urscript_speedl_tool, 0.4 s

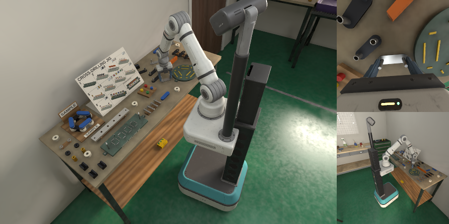R -113 1112 1334, 0 100 1, 96 0 29, 73. Base. Camera 1136, -6 75 66, 100 8 0

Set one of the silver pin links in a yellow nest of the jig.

speedl(in_tool([0.001, -0.001, -0.043, 0.00, 0.00, 0.00]), a=5)
rq_move(109)
set_base([0.000, 0.000, 0.000])
